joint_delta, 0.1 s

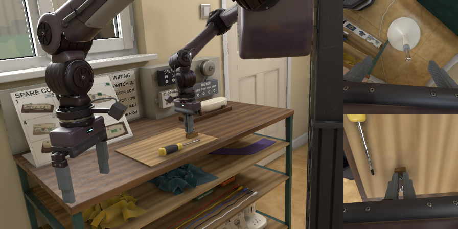R joints 74 47 -110 106 -62 -19 86, 380 -194 796, 0 0 -100, 87 -49 0, 8. L joints -34 102 9 101 -63 5 107, 382 482 912, 0 0 -100, 0 100 0, 110. Torso joints 777. Base. Camera 17 939 1182, 34 -90 -26, -94 -33 -8

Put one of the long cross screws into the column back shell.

R504503503506494502504493 B500500500
